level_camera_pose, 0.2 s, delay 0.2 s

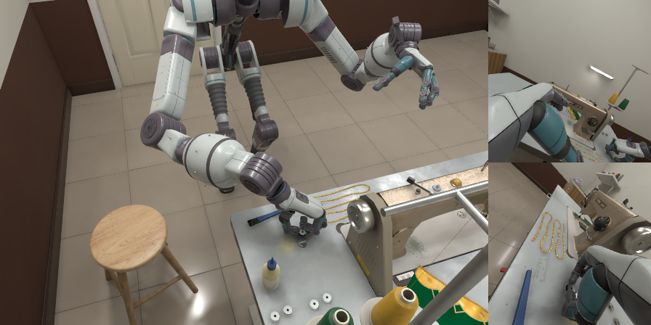R 164 838 521, 4 97 -23, 100 -5 -6, 6, tips 24 38 133, 27 73 135, 9 56 78. L 467 602 862, -60 46 -65, -67 15 73, 119, tips 21 13 152, 30 -130 154, 6 -130 154. Camera 847, 0 72 69, 100 0 0
R541710380504597477600495494006t500500500i500500500m500500500 L617651465440546435433515573119t500500500i500500500m500500500

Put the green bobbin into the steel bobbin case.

R541711380504597477600495495005 L617651466
